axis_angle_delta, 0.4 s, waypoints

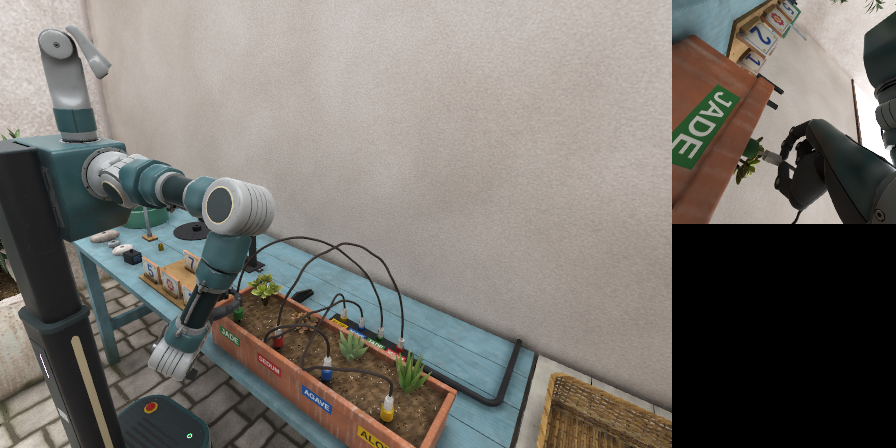R 140 -395 186, 95 -32 4, 31 94 16, 0, tips 17 37 107, 22 53 109, 7 45 63, -10 43 56, -22 42 51. Base. Camera -376 -915 690, 82 42 -40, 48 -88 6

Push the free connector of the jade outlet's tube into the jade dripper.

position: 0.1 0.1 0.1; rotation: 0.69 -0.45 0.57 0.3; thumb: 0.2 0.9 -0.5; index: -0.1 -0.9 -0.5; middle: 0.0 0.0 -0.1; ring: 0.0 0.0 0.0; little: 0.0 0.0 0.0
base: 0.0 -0.1 0.0
